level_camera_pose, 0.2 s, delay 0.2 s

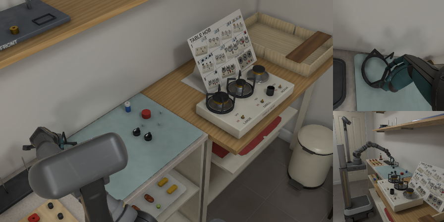R -457 1080 985, 0 100 0, 7 0 100, 20, tips 12 17 104, 18 64 105, 4 37 102. Base. Camera 1159, -2 66 75, 100 3 0
R386770496500600500507500600020t500500500i500500500m500500500 B500500500

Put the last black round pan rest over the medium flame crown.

R386763496500600500507500600003t503526492i499478494m500495498
